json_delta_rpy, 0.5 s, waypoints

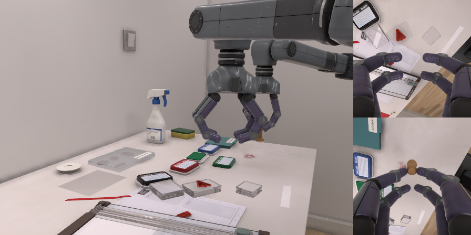R 615 -139 114, -1 0 -100, -97 -26 1, 19, tips 22 -19 176, 22 19 175, -22 14 174, -22 -13 173. L 617 266 149, 0 0 -100, -88 -48 0, 40, tips 22 29 156, 22 -29 156, -22 -29 156, -22 29 156. Camera 420 934 331, 44 -88 -18, -89 -45 2

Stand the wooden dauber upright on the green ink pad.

{"right": {"position": {"x": 140.0, "y": 132.1, "z": 0.3}, "rotation": {"roll": 0.1, "pitch": -0.6, "yaw": 0.0}, "grip": 0.03, "thumb": {"thumb_x": 0.0, "thumb_y": 5.4, "thumb_z": -1.9}, "index": {"index_x": 0.0, "index_y": -6.5, "index_z": -1.9}, "middle": {"middle_x": 0.0, "middle_y": -0.5, "middle_z": -0.6}, "ring": {"ring_x": 0.0, "ring_y": 0.3, "ring_z": -0.1}}, "left": {"position": {"x": -0.5, "y": 0.0, "z": 0.4}, "rotation": {"roll": -0.1, "pitch": 0.0, "yaw": 0.0}, "thumb": {"thumb_x": 0.0, "thumb_y": 0.2, "thumb_z": -0.3}, "index": {"index_x": 0.0, "index_y": 0.1, "index_z": 0.1}, "middle": {"middle_x": 0.0, "middle_y": -0.1, "middle_z": -0.1}, "ring": {"ring_x": 0.0, "ring_y": 0.1, "ring_z": -0.1}}}
